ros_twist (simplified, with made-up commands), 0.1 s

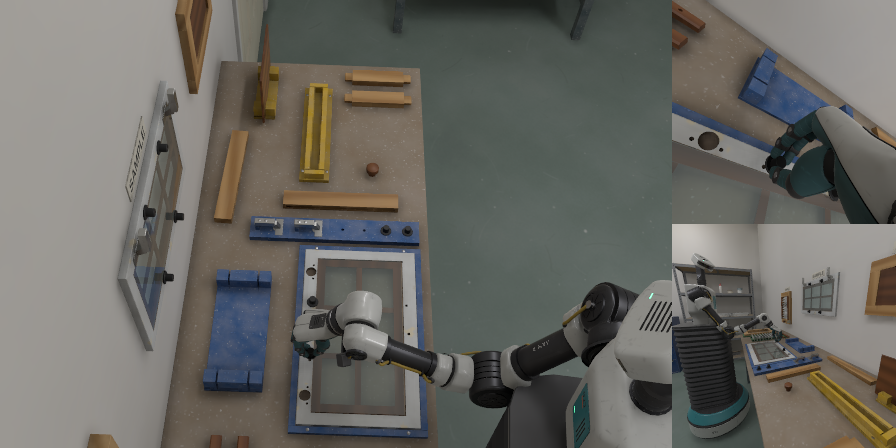R 579 -216 66, 0 0 -100, 100 -7 0, 7, tips 15 34 124, 24 56 126, 6 56 126, -10 43 56, -22 42 51. Base. Camera 467 537 1657, 5 -57 -82, -99 -13 3

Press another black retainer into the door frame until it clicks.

twist: {linear: {x: 0.014, y: 0.001, z: -0.058}, angular: {x: 0.00, y: 0.00, z: 0.00}}
gripper: {position: 0.000}
thumb: {thumb_x: 0.000, thumb_y: 0.000, thumb_z: 0.000}
index: {index_x: 0.000, index_y: 0.000, index_z: 0.000}
middle: {middle_x: 0.000, middle_y: 0.000, middle_z: 0.000}
ring: {ring_x: 0.000, ring_y: 0.000, ring_z: 0.000}
little: {little_x: 0.000, little_y: 0.000, little_z: 0.000}
cmd_vel: {linear: {x: 0.000, y: 0.000}, angular: {z: 0.00}}
